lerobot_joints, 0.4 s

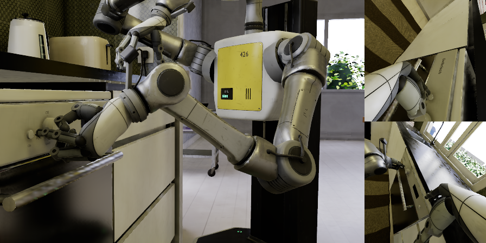R joints 106 42 -65 113 -102 98 -88, 486 18 913, 0 0 -100, 100 0 0, 104, tips 9 -10 133, 25 112 135, 7 113 135, -11 113 131. L joints 34 25 -7 99 27 -66 134, 811 259 768, 71 -70 -10, -44 -54 71, 0, tips 22 -47 87, 19 -49 134, 6 -47 80, -11 -44 72. Torso joints 456. Camera 961 905 836, -56 -83 -7, -83 56 0
{"right_j1.pos": 105.6, "right_j2.pos": 41.7, "right_j3.pos": -64.7, "right_j4.pos": 112.7, "right_j5.pos": -102.1, "right_j6.pos": 98.0, "right_j7.pos": -88.0, "right_grip.pos": 100, "right_thumb_x.pos": 8.8, "right_thumb_y.pos": -9.9, "right_thumb_z.pos": 133.1, "right_index_x.pos": 24.9, "right_index_y.pos": 112.2, "right_index_z.pos": 134.9, "right_middle_x.pos": 6.5, "right_middle_y.pos": 112.7, "right_middle_z.pos": 135.4, "right_ring_x.pos": -11.4, "right_ring_y.pos": 113.1, "right_ring_z.pos": 131.4, "left_j1.pos": 33.8, "left_j2.pos": 24.8, "left_j3.pos": -7.1, "left_j4.pos": 98.6, "left_j5.pos": 26.6, "left_j6.pos": -66.4, "left_j7.pos": 133.8, "left_grip.pos": 0, "left_thumb_x.pos": 22.4, "left_thumb_y.pos": -47.4, "left_thumb_z.pos": 86.7, "left_index_x.pos": 19.0, "left_index_y.pos": -49.3, "left_index_z.pos": 133.6, "left_middle_x.pos": 6.3, "left_middle_y.pos": -47.1, "left_middle_z.pos": 80.2, "left_ring_x.pos": -10.9, "left_ring_y.pos": -43.6, "left_ring_z.pos": 71.5, "t1.pos": 456.4}

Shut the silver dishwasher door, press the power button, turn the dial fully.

{"right_j1.pos": 105.6, "right_j2.pos": 41.6, "right_j3.pos": -64.7, "right_j4.pos": 112.7, "right_j5.pos": -102.1, "right_j6.pos": 98.0, "right_j7.pos": -88.0, "right_grip.pos": 100, "right_thumb_x.pos": 8.8, "right_thumb_y.pos": -9.9, "right_thumb_z.pos": 133.1, "right_index_x.pos": 24.9, "right_index_y.pos": 112.2, "right_index_z.pos": 134.9, "right_middle_x.pos": 6.5, "right_middle_y.pos": 112.7, "right_middle_z.pos": 135.4, "right_ring_x.pos": -11.4, "right_ring_y.pos": 113.0, "right_ring_z.pos": 131.4, "left_j1.pos": 34.7, "left_j2.pos": 23.2, "left_j3.pos": -7.8, "left_j4.pos": 97.5, "left_j5.pos": 25.8, "left_j6.pos": -65.9, "left_j7.pos": 134.1, "left_grip.pos": 0, "left_thumb_x.pos": 22.7, "left_thumb_y.pos": -47.9, "left_thumb_z.pos": 86.6, "left_index_x.pos": 18.4, "left_index_y.pos": -51.4, "left_index_z.pos": 134.4, "left_middle_x.pos": 6.3, "left_middle_y.pos": -46.9, "left_middle_z.pos": 80.7, "left_ring_x.pos": -10.9, "left_ring_y.pos": -43.7, "left_ring_z.pos": 71.4, "t1.pos": 456.3}
